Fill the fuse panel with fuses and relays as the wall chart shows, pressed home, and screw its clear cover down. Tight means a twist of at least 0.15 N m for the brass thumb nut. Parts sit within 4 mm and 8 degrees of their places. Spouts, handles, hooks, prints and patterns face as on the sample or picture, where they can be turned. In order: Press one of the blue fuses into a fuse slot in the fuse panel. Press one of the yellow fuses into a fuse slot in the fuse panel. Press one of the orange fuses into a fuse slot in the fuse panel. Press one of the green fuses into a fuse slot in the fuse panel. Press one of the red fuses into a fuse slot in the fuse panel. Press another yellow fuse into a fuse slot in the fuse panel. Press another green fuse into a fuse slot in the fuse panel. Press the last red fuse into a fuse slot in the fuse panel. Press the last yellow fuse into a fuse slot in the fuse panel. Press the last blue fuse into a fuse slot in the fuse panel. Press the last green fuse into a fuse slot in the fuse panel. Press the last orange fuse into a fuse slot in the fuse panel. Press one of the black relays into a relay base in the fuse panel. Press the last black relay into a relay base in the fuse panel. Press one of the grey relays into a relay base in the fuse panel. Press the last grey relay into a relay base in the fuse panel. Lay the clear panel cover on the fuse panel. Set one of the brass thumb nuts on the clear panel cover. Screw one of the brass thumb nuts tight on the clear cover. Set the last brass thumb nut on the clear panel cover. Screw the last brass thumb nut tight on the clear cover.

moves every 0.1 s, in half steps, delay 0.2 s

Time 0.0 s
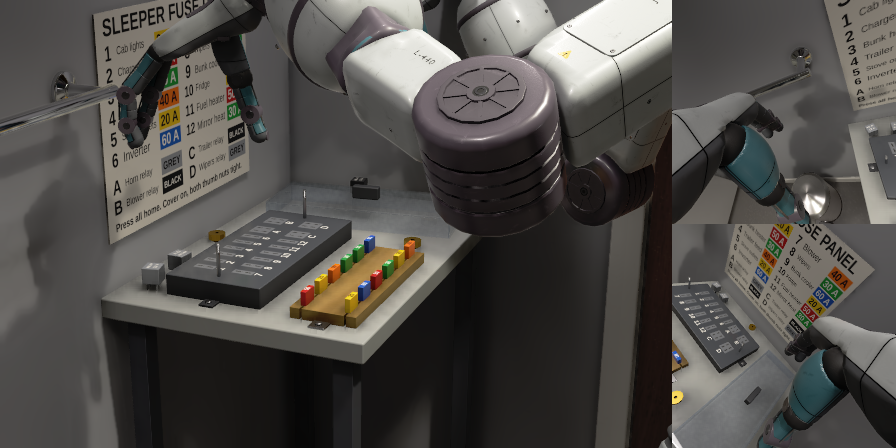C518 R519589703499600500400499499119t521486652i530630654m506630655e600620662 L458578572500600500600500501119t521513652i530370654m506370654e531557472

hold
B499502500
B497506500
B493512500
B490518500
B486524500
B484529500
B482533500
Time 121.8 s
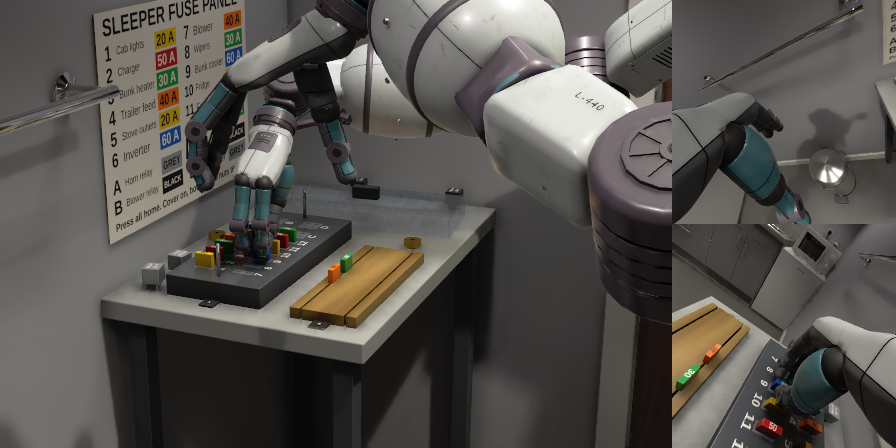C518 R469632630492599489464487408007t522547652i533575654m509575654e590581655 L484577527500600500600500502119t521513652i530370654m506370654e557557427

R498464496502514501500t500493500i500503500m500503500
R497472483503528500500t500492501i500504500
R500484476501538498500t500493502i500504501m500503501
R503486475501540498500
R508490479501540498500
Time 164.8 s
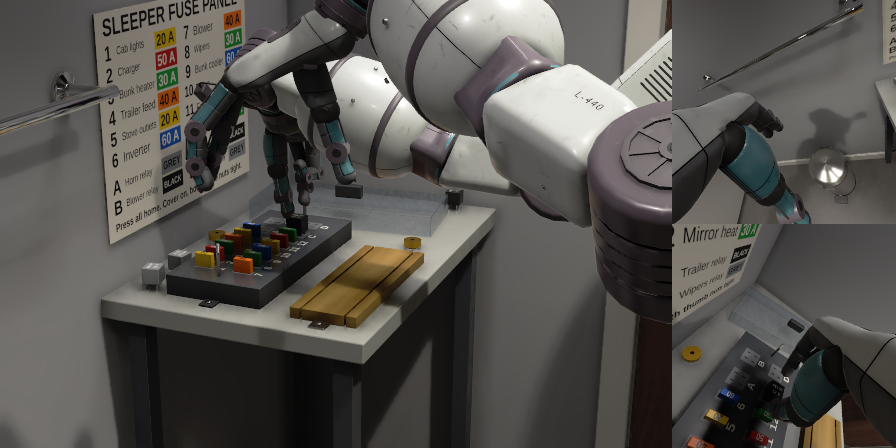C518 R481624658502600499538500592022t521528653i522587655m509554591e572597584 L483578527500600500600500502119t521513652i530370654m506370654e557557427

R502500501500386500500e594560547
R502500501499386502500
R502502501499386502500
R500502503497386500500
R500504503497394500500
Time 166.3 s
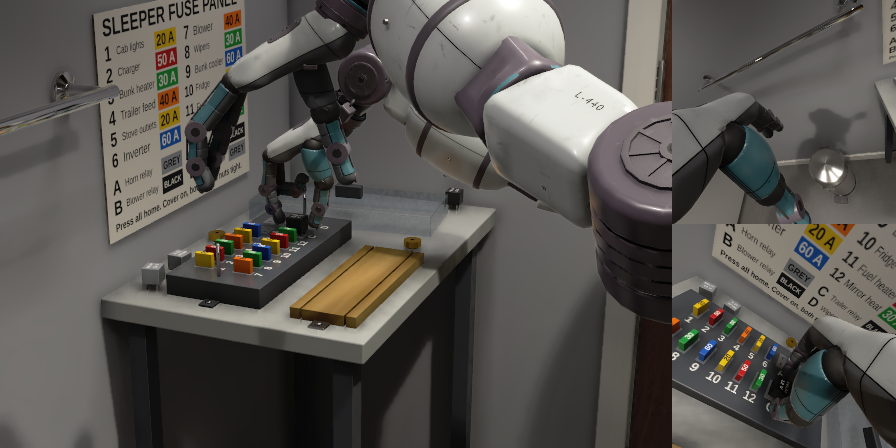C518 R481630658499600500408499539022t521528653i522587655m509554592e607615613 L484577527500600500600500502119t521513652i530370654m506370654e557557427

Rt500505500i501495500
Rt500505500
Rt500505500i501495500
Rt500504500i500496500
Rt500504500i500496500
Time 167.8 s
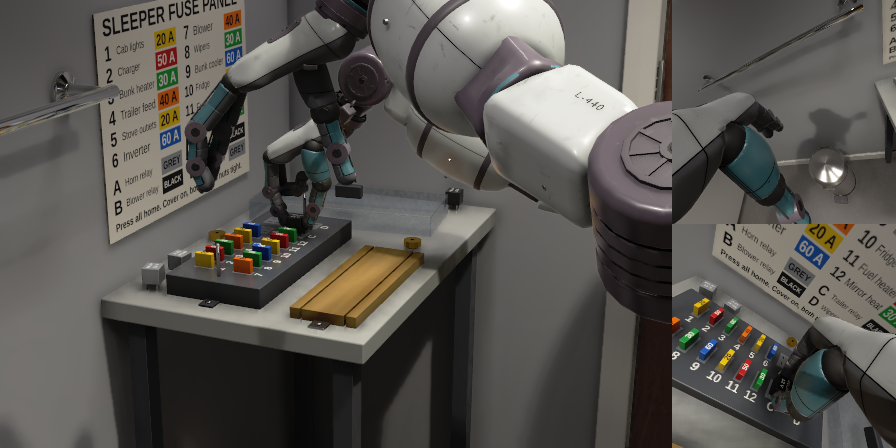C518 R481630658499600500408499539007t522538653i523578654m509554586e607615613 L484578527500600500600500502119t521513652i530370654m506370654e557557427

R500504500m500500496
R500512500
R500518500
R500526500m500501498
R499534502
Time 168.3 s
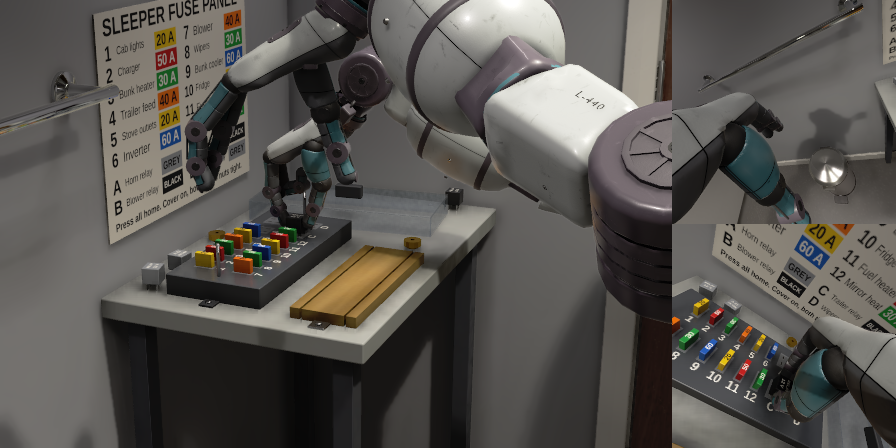C518 R481631658499600500408499540007t522538653i523578654m509554581e607615613 L484577527500600500600500502119t521513652i530370654m506370654e557557427

R499540502
R499542502
hold
hold
R498518499t503532488i505470488
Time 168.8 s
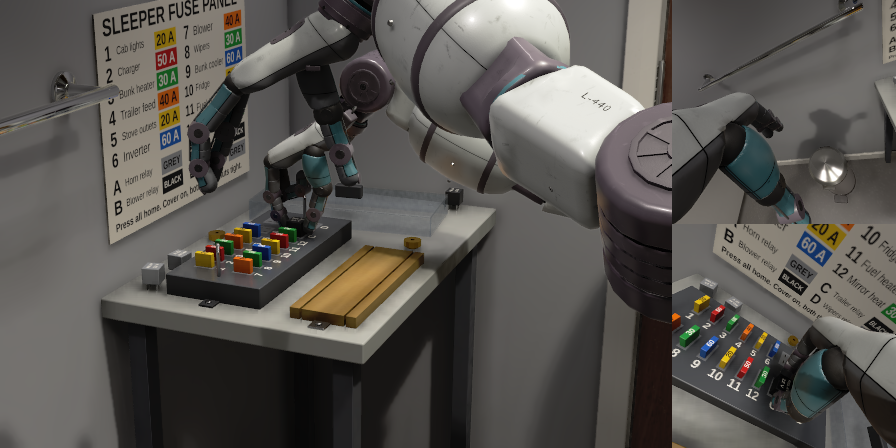C518 R481632658498600500408498540008t522538653i524577654m509555579e608615613 L484578526500600500600500502119t521513652i530370654m506370654e557557427

R498506499t502523492i504478492
R497504498498498499500t500508498i500492498
R498504496t498500500i496500500
Rt499500500
Ri500501500
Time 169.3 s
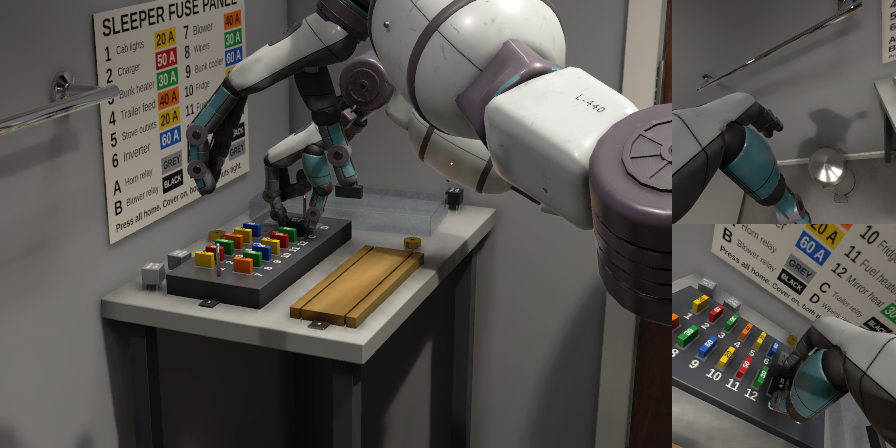C518 R481632658499600500408499540009t523537653i525577654m509555579e608615613 L484578527500600500600500502119t521513652i530370654m506370654e557557427

Rt500500499i500500499
Rt501498499i500502499
Rt500493500i499506500m500499504
Rt500493500i499507500m500498508
Rt500496501i500504501m500498509
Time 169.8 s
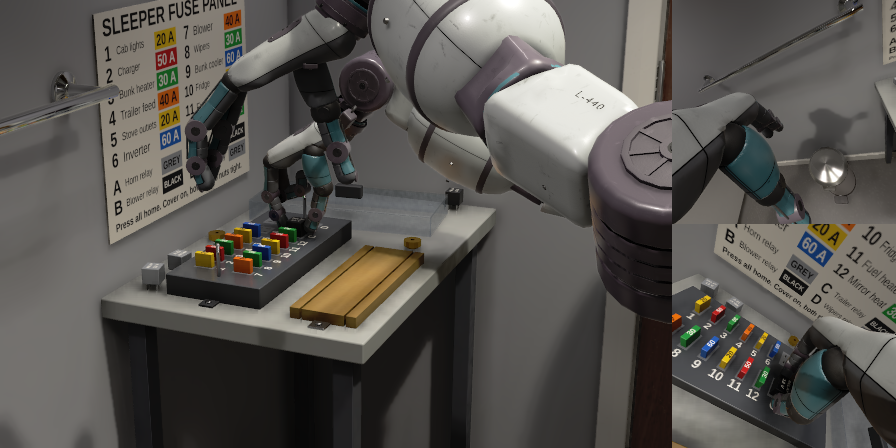C518 R481632658499600500408499539013t522534652i523581654m509555579e608615613 L484577527500600500600500502119t521513652i530370654m506370654e557557427

R500498500m499500508
R500486500m499501506
R505470503t500499500i499502500m500500503
R523460519502500501500t500498500i499503500m500501502
R545462540
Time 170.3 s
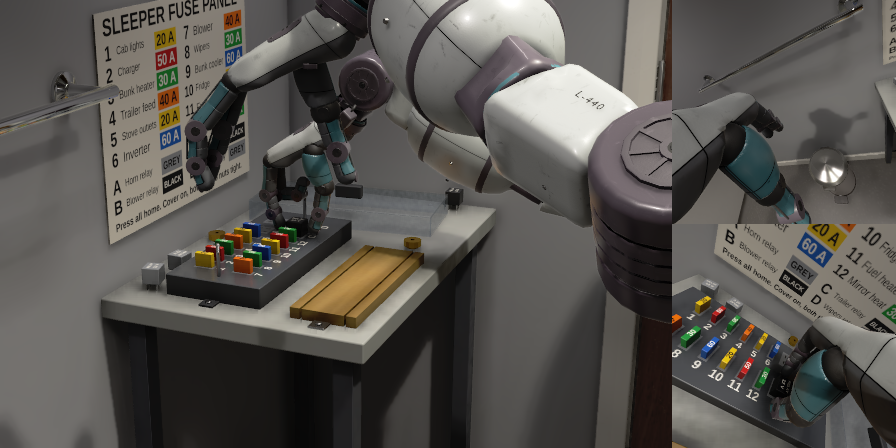C518 R481631658499600500408499539021t522529653i523587655m508554591e608615613 L484577527500600500600500502119t521513652i530370654m506370654e557557427

R569472559
R580482570501502498500
R584492572506504495500
R582494571513506492500
R582498568520506490500
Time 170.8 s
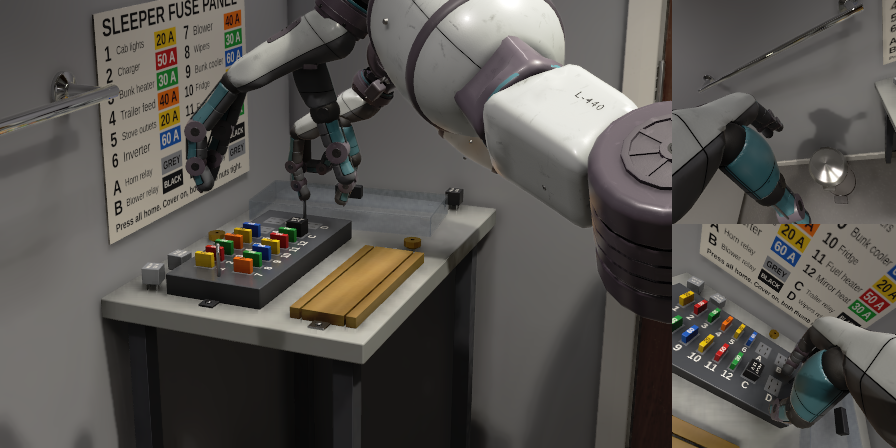C518 R494623668498600501408498539024t521527653i522590655m508554593e615616619 L484578527500600500600500502119t521513652i530370654m506370654e557557427

R582500568523508489500
R582504568524508487500
R582504568522508486500
R582508568522508486500
R580510570522510486500
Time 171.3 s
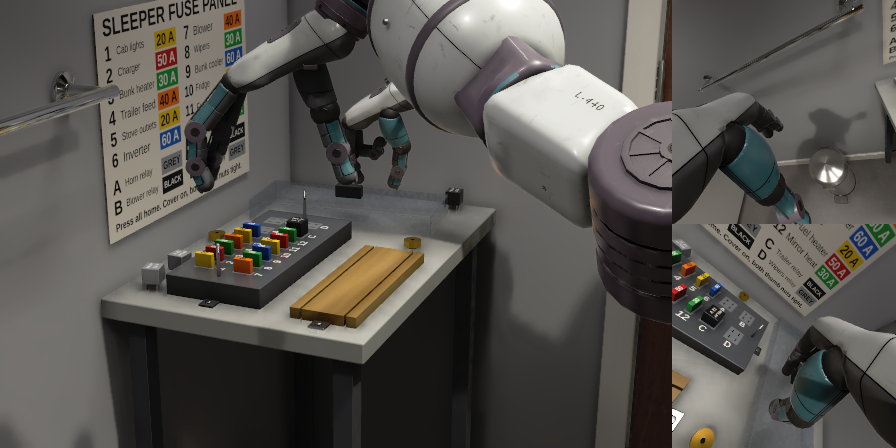C518 R515622687506598517411498545024t521527653i522590655m508554593e630617628 L484578527500600500600500502119t521513652i530370654m506370654e557557427

R580514570522508486500
R580518567518506488500
R575522564510504493500
R564522555
R547520541
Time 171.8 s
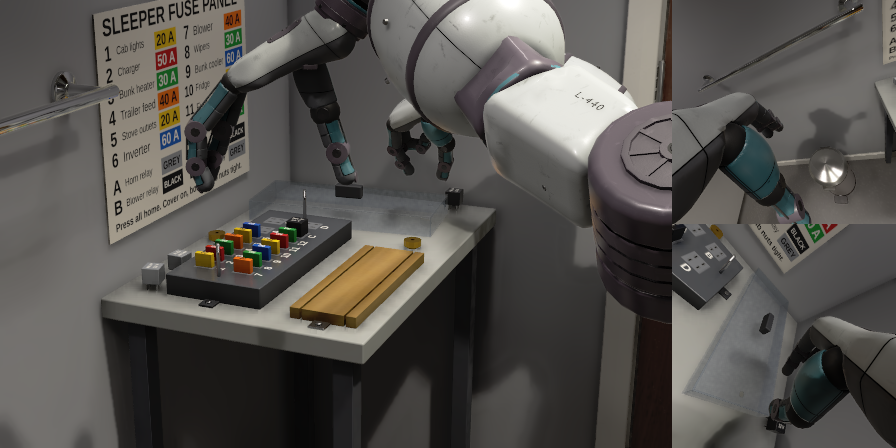C518 R536625705518592533414499550024t521527653i522590655m508554593e646616634 L484578527500600500600500502119t521513652i530370654m506370654e557557427

R531518525
R515510510
R505504503
hold
hold
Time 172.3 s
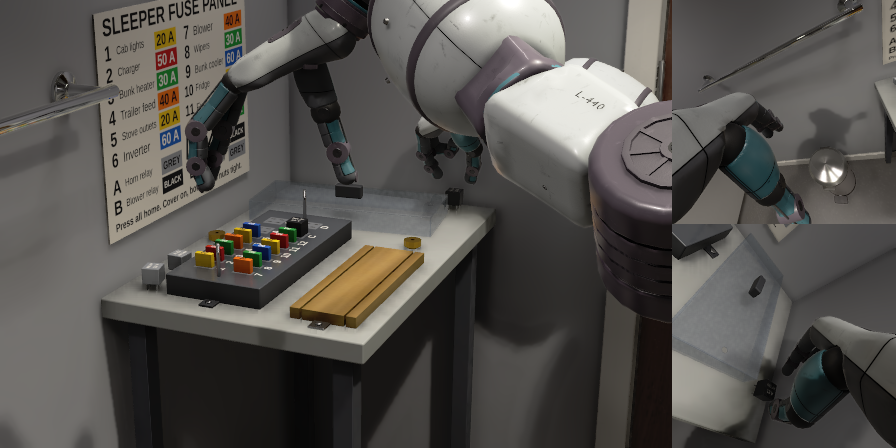C518 R547630715520592535414499551024t521527653i522590655m508554593e655615636 L484578527500600500600500502119t521513652i530370654m506370654e557557427

hold
R502514501500496500500
R502526501500494500500t500502500i500497500
R503532502500494500500t500504499i500495499
R502526501t500511498i501489498m500500498
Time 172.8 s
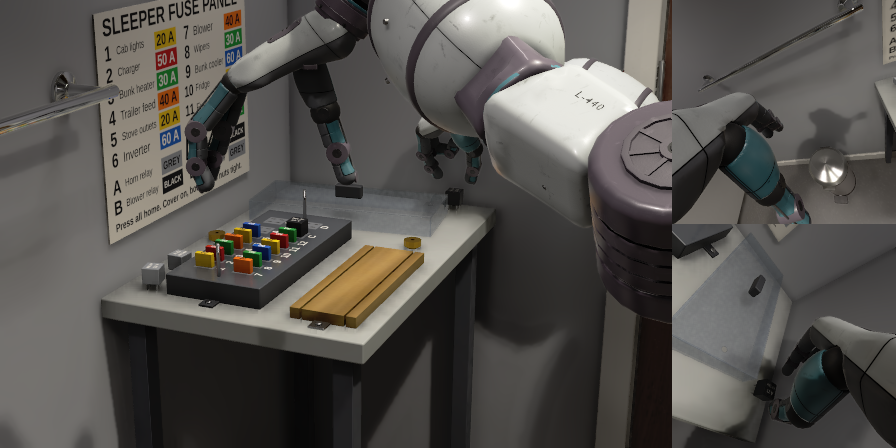C518 R547630715520592535414499550024t521527653i522590655m508554593e656615636 L484578527500600500600500502119t521513652i530370654m506370654e557557427

R502524501t500501500i500498500m500500501
R500522500t501505499i501494499m500500499
R500514500t500496501i500504501m500500501
hold
Ri499504501
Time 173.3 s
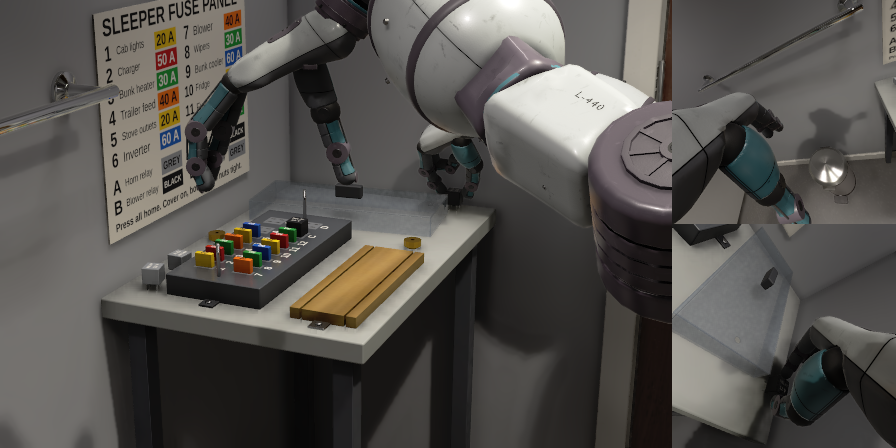C518 R547637715519592535412499548014t522533652i523582654m508554592e658616635 L484578527500600500600500502119t521513652i530370654m506370654e557557427

Rt500501500i500499500
Rt500505500i500495500
Ri500495500
Rt500504500i500495500
Rt500503500i501495500
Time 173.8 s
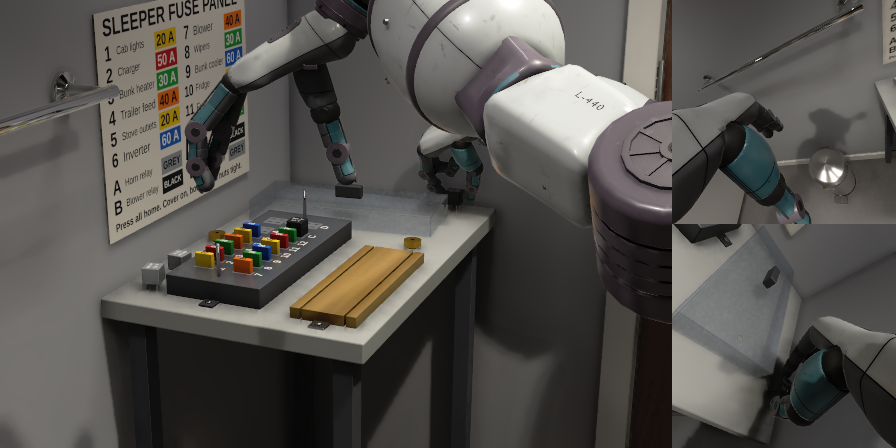C518 R547638715519592535412499548016t522533653i523583655m508554593e658616634 L484578527500600500600500502119t521513652i530370654m506370654e557557427

Rt500499500i500499500
Rt500508498i501491497m500500499
Rt502518495i503482494m500499496
Rt502525492i504476491
Rm500500496
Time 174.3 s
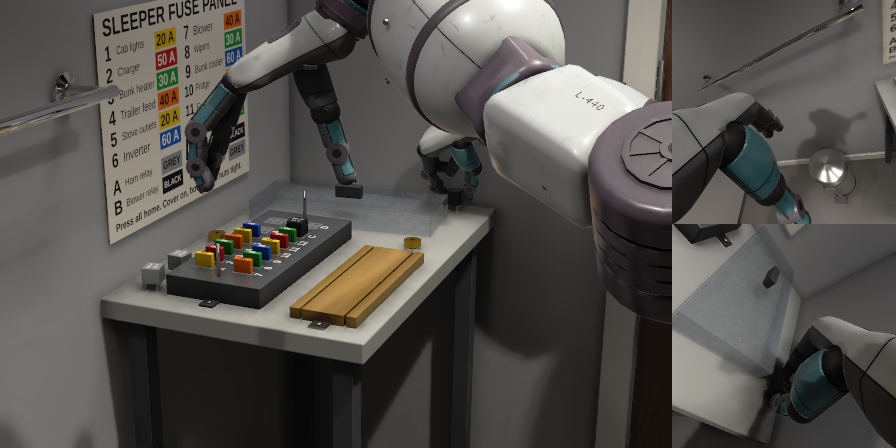C518 R547638715519592535412499548011t522535653i523578655m508554592e658616634 L484578527500600500600500502119t521513652i530370654m506370654e557557427

Rt502524492m500500496
Rm500500496
Ri504476492m500500496
hold
R498492499m500500496
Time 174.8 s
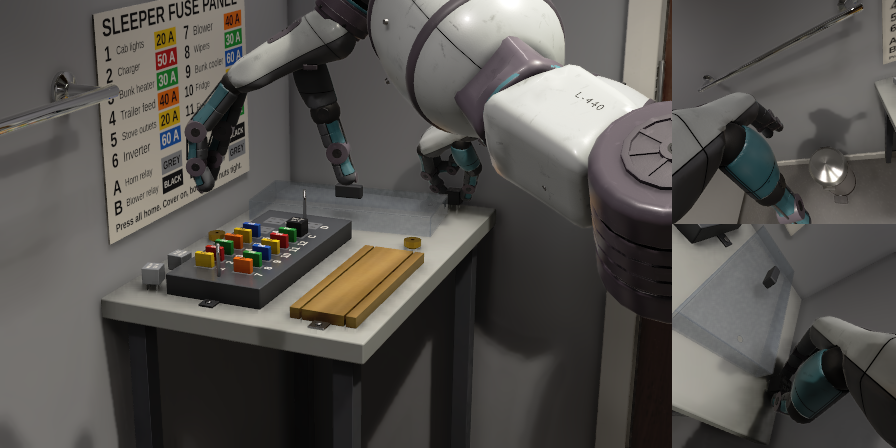C518 R547638715519592535412499548008t521537652i523577654m509554586e658616634 L484578527500600500600500502119t521513652i530370654m506370654e557557427

R496474499
R487450493i504476491m500501497
R475428487e463494513
R459416478
R443412469
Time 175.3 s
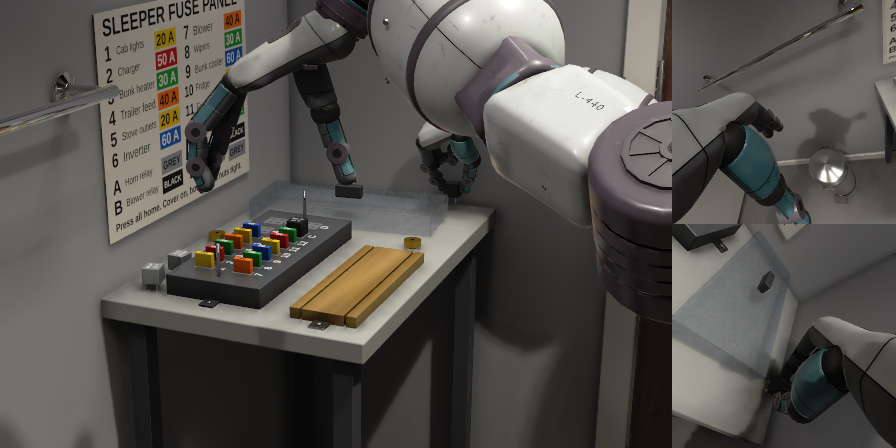C518 R546633715518592536412499548008t521537652i523577655m509554580e657615636 L484578527500600500600500502119t521513652i530370654m506370654e557557427

R437424465501494498500
R437438465501482498500
R441454465498472499500
R444464468498464499500
R444472468499460502500
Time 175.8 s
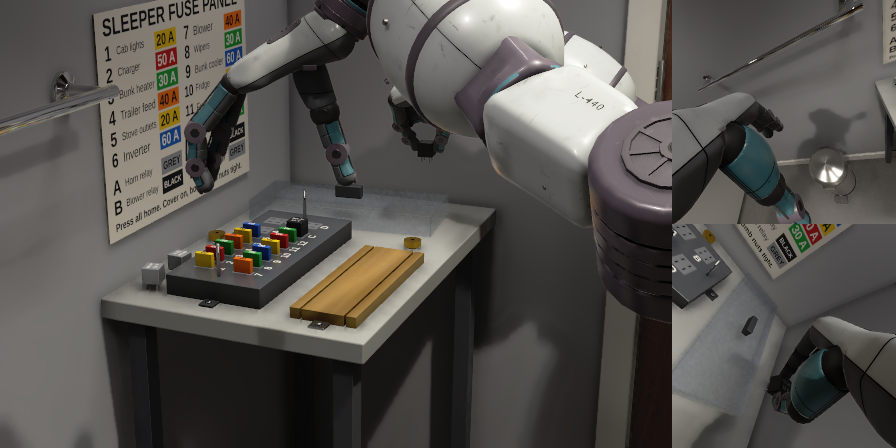C518 R533613707517591537410499543008t521537652i523577655m509555580e643612641 L483578527500600500600500502119t521513652i530370654m506370654e557557427

R442476468499458502500
R440482467497460500500t504524492m500501499
R440486467498460499500
R441492465499458502500
R440494467499458502500
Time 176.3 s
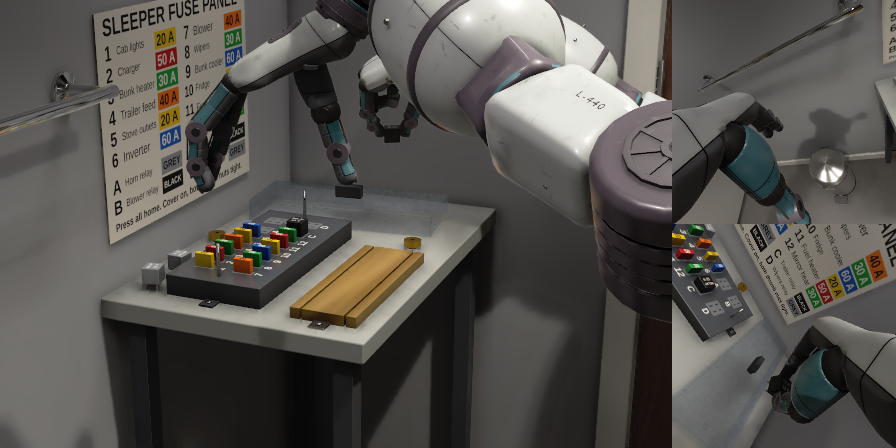C518 R518605699505591541401500512008t521537652i523577655m509555579e637607649 L484578527500600500600500502119t521513652i530370654m506370654e557557427

R440500467497458500500
R437504467497458500500
R438510466499458502500e466482513
R438514466499458502500e463484510
R440518467499458502500
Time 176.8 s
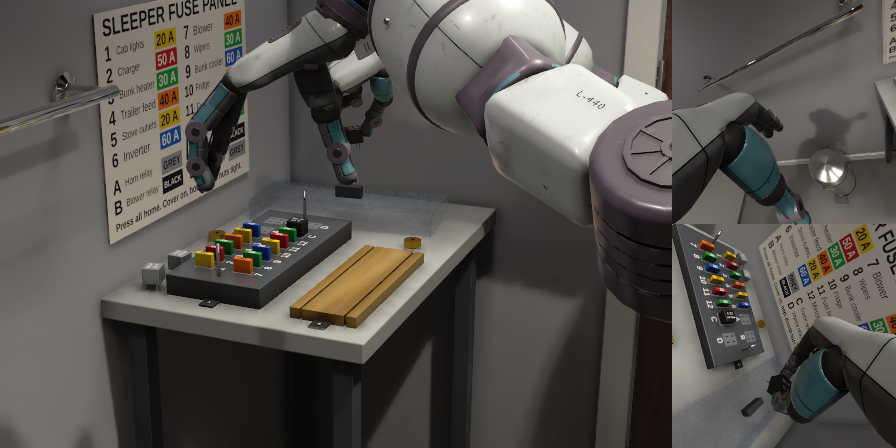C518 R502604690491591540403501476009t522537652i523577655m509556579e631601656 L484578527500600500600500502119t521513652i530370654m506370654e557557427

R442522471499460502500
R444526472499460502500
R447534472497458500500
R449540471497458500500
R451546475500460500500
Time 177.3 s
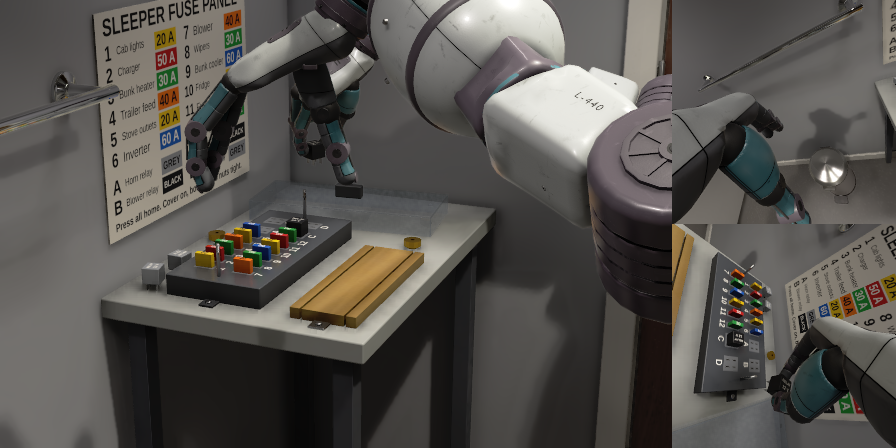C518 R486609682477591535417501444009t522538652i523577655m509556579e621596658 L484578527500600500600500502119t521513652i530370654m506370654e557557427

R458552480500460500500e453488491
R466558483500460500500
R475556487499468502500
R486546492500482500500
R495530497
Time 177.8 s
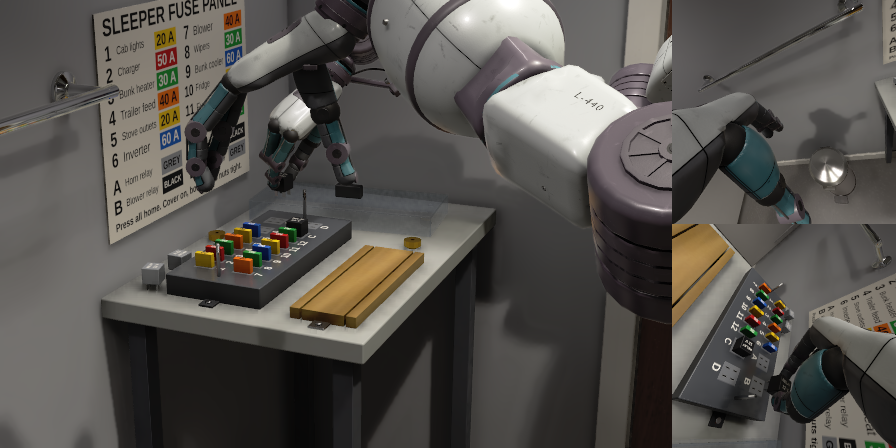C518 R474621675467591525442501418009t522538652i523577655m509556579e610592658 L484578527500600500600500502119t521513652i530370654m506370654e557557427

R501514498
R502504501500500500500
hold
hold
R500504503497500500500
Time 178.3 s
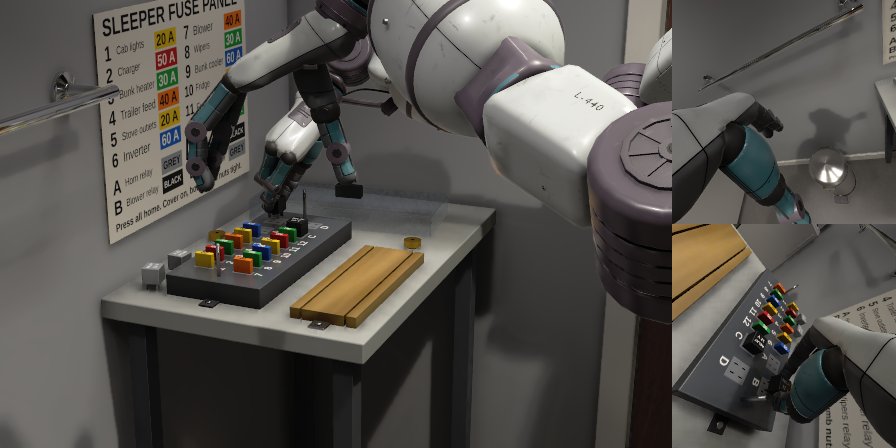C518 R472628674465591522449501414009t522538652i523577655m509556579e607592656 L484578527500600500600500502119t521513652i530370654m506370654e557557427

R500508503496498502500
R500510503496498502500
R500510500
R500512500
R500516500
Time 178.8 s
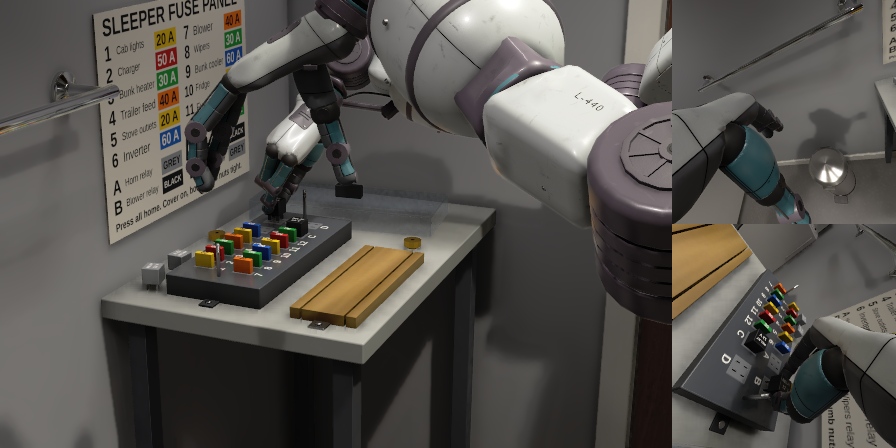C518 R472629675464591520450499413009t522538652i523577655m509556579e607592656 L484578527500600500600500502119t521513652i530370654m506370654e557557427

hold
hold
hold
hold
hold
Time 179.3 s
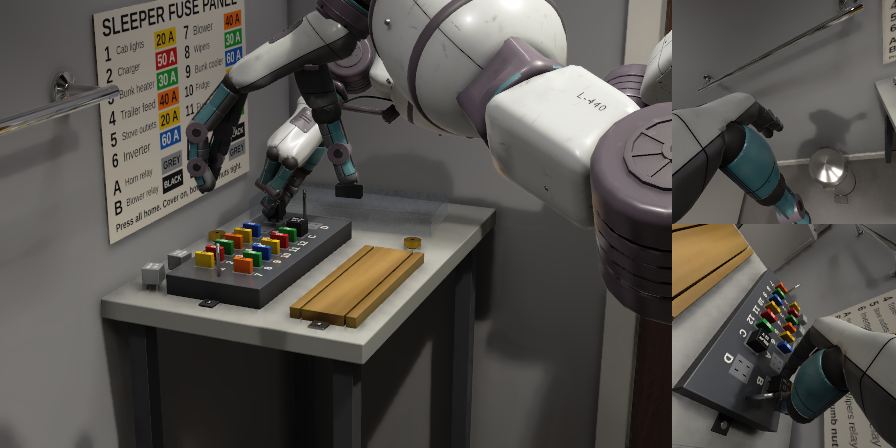C518 R472630675463591519450498413009t521538652i523577655m509556579e607592656 L484578527500600500600500502119t521513652i530370654m506370654e557557427

R499516502t505530489i505470487
R499522502t506532489i506468487
Rt506532488
R500518500
hold
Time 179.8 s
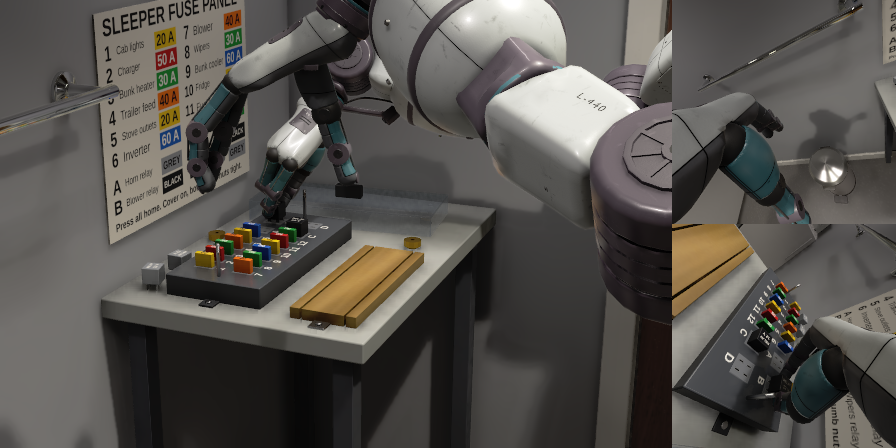C518 R472631675463591519450498413008t521538652i523577654m509556579e607592655 L484578527500600500600500502119t521513652i530370654m506370654e557557427

hold
R499524502
R496528502
R496534502t504531488i506468486
R495538504
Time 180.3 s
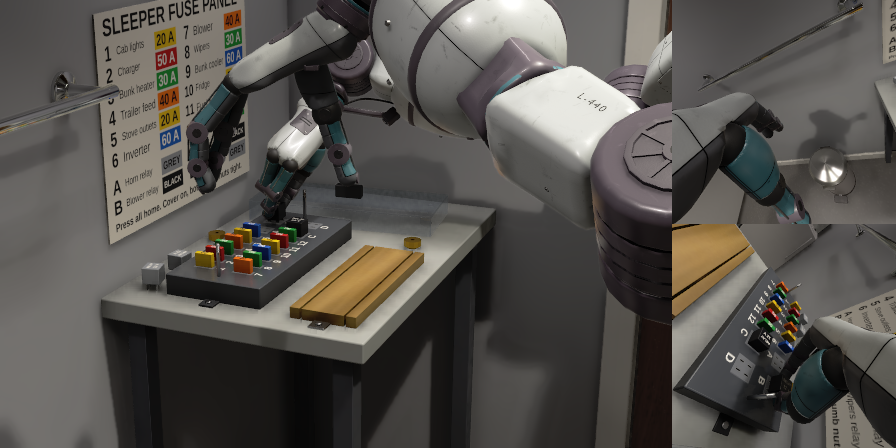C518 R472631675463591520450498413008t521538652i523577655m509556579e607593655 L484578527500600500600500502119t521513652i530370654m506370654e557557427

hold
hold
hold
R497516500t504529490i505470488
R498506499t503521493i504478492
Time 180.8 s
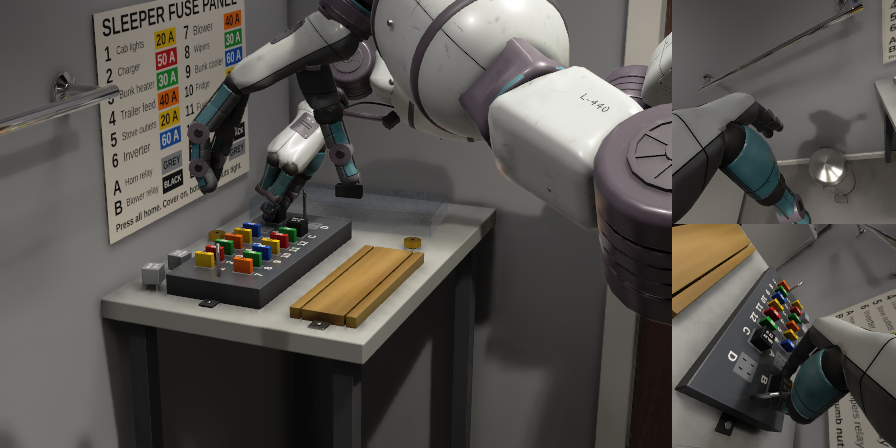C518 R472632675463591519450498413008t521538652i524577654m509556579e607593655 L484578526500600500600500502119t521513652i530370654m506370654e557557427

R498504499t501507498i501492498
Rt500500499i500501500
R500504500t499500500
Ri500501500
Rt500501500
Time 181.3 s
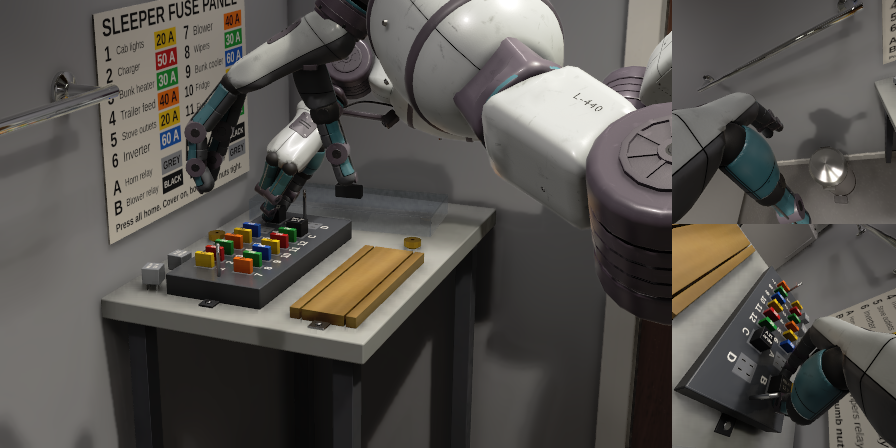C518 R472632675464591519450498413011t521536652i524578654m509556579e607593655 L484578527500600500600500502119t521513652i530370654m506370654e557557427

Rt500498500i499503500
Rt501495500i499506500m500499504
Rt501494501i499506500m500498508
Rt501497501m500498509
R502500501m500500507
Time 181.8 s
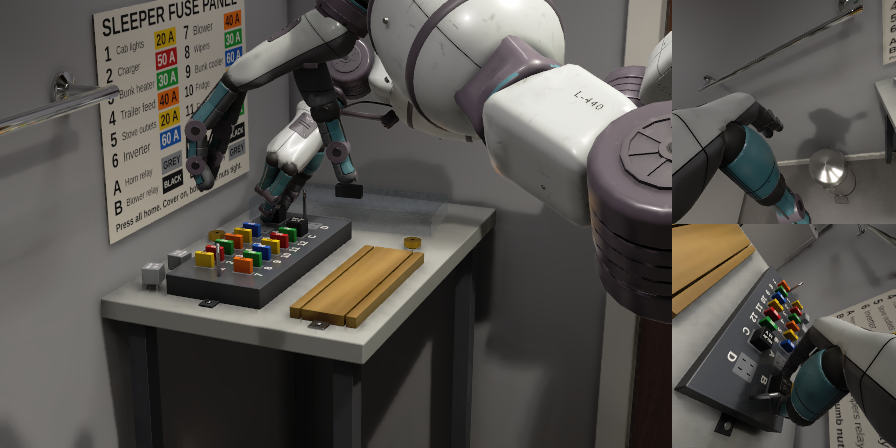C518 R472632675464591519450498413016t521533652i523582655m509556580e607593655 L484577527500600500600500502119t521513652i530370654m506370654e557557427

R502484501m500500506
R498468496t500502500i500499500m500501505
R481458474499496502500t500504500i500498500m500500502
R460462449500490500500t501508499i501493499m500500498
R442472427500486500500t500501500i500499500m500500501
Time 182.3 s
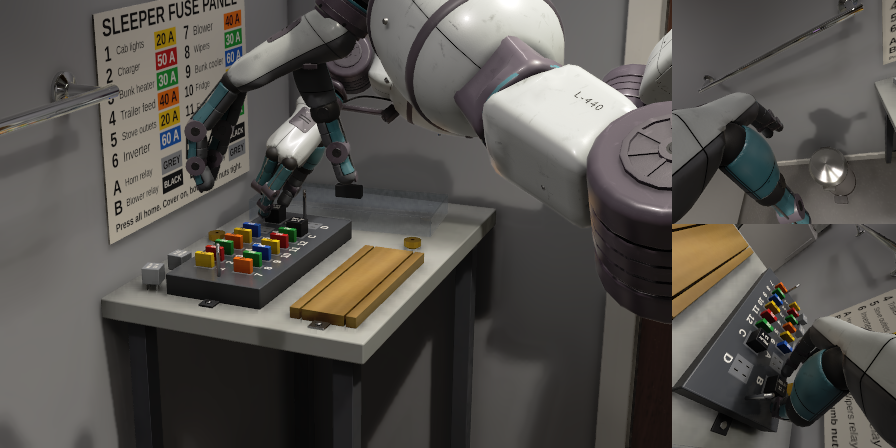C518 R472629674464591519450499413019t521530653i522586655m509554592e607592656 L484577527500600500600500502119t521513652i530370654m506370654e557557427

R432482417503486500500t500497500
R429494410500484500500
R427496409500484500500i500501500
R429500410500484500500
R429506410501484498500
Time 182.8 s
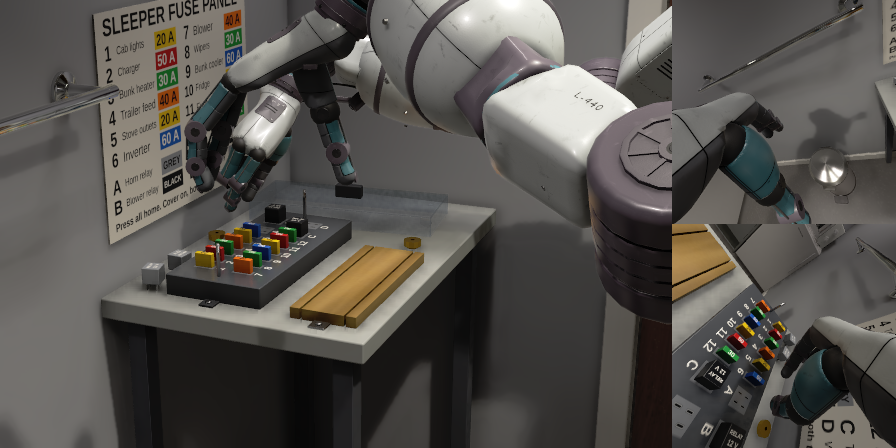C518 R458622657461591516460499408017t522532653i523584655m509554593e593589650 L483578527500600500600500502119t521513652i530370654m506370654e557557427

R429510410500484500500
R429514410500484500500
R438522419500486500500
R445524429502488501500
R460524449502490501500
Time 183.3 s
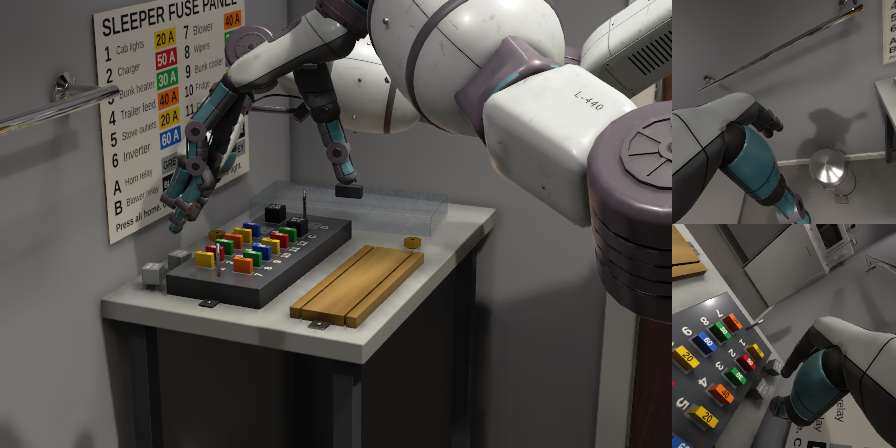C518 R438624631460591510475499403018t522531653i523584654m509554593e570580634 L484578527500600500600500502119t521513652i530370654m506370654e557557427

R474518467
R489512487500496500500
hold
hold
R500500500
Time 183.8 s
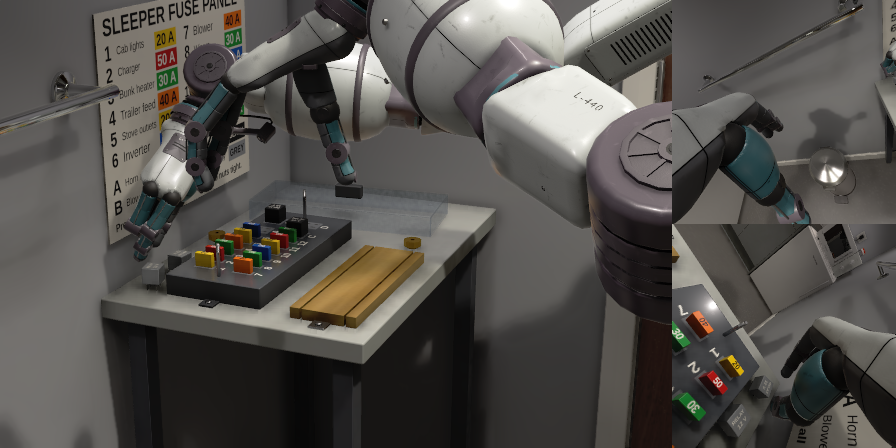C518 R430628621459591508481500402018t522531653i523584654m509554593e564576627 L483578527500600500600500502119t521513652i530370654m506370654e557557427

hold
R503508500
R506520499
R507530500
R506530499
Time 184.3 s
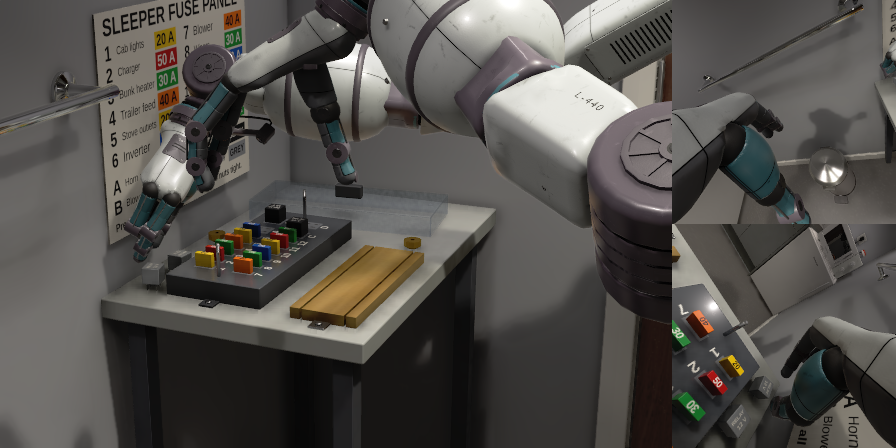C518 R431629621459591508481500402018t522531653i523584654m509554593e563576627 L484578527500600500600500502119t521513652i530370654m506370654e557557427

R503526500
R500524500
R500518500
R500510500
hold
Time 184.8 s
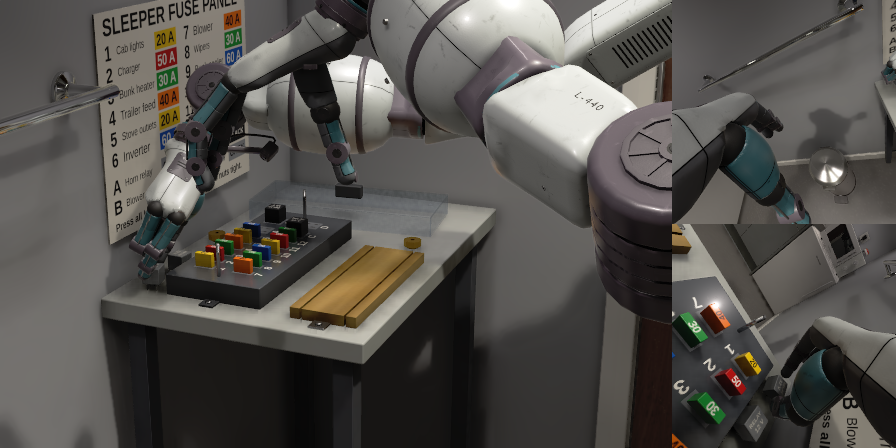C518 R432636621459591508481500402018t522531653i523584654m509554593e564577626 L484578527500600500600500502119t521513652i530370654m506370654e557557427

hold
Rt500503500i500498500
Rt500505500i500496500
hold
Rt499504500i500496500
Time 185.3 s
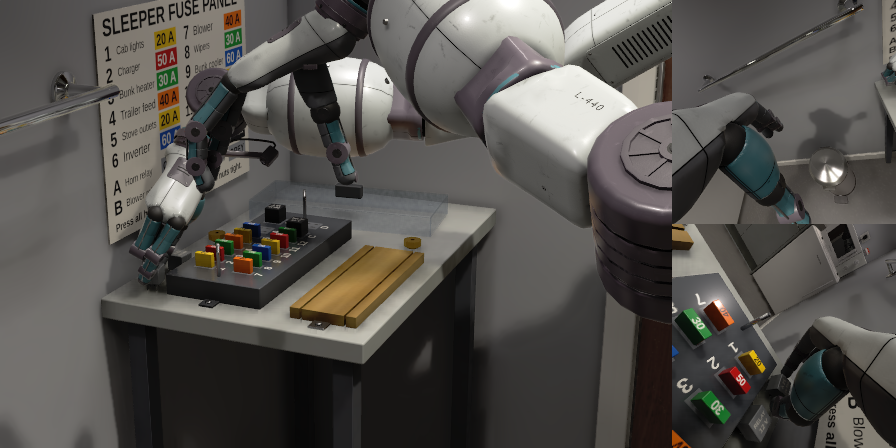C518 R432637621459591508481500402017t522532653i523584655m509554593e564577626 L484578527500600500600500502119t521513652i530370654m506370654e557557427

Rt500503500i501496500
Rt500499500i500501500
Rt501508498i501492498m500500498
Rt502518495i503483495m500499496
Rt503525492i504476492
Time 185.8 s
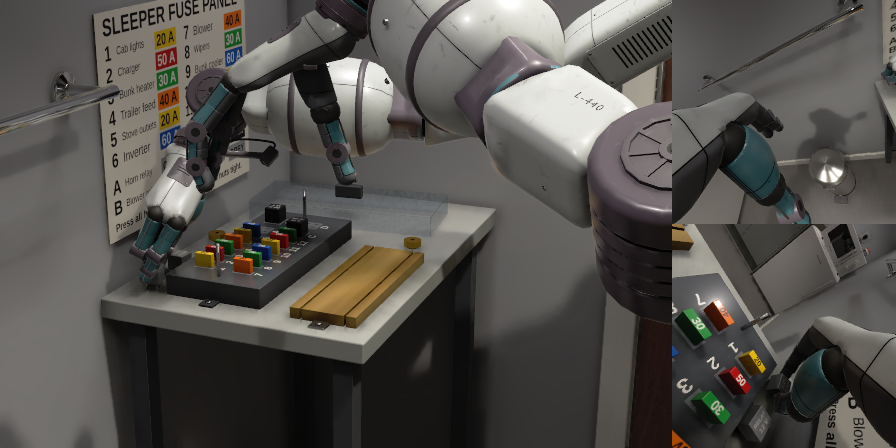C518 R432637621459591508481500402011t521536653i523580655m509554593e564577626 L484578527500600500600500502119t521513652i530370654m506370654e557557427

Rm500500496
Rt502524492i503477492m500500496
Rt503524492m500500496
Rm500500496
hold
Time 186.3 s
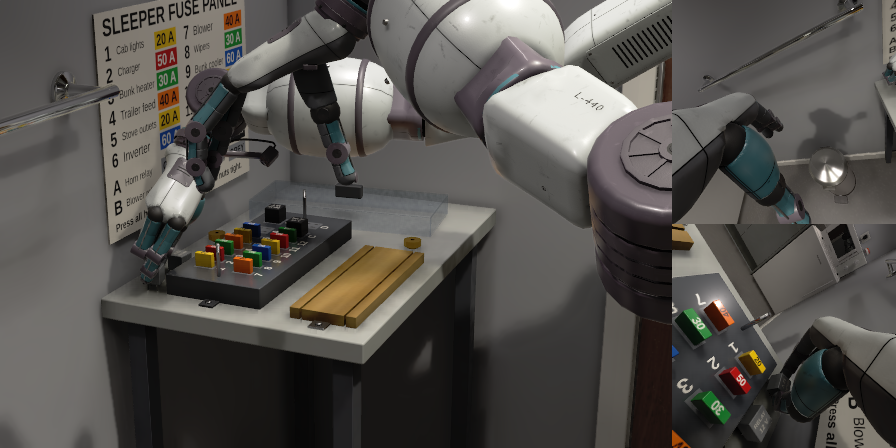C518 R432637621459591508481500402007t521538653i524578654m509554587e564577626 L484578527500600500600500502119t521513652i530370654m506370654e557557427

Rm500500496
R500498500
R502484501500504500500m500501497
R507470505500510500500
R512462511500522500500
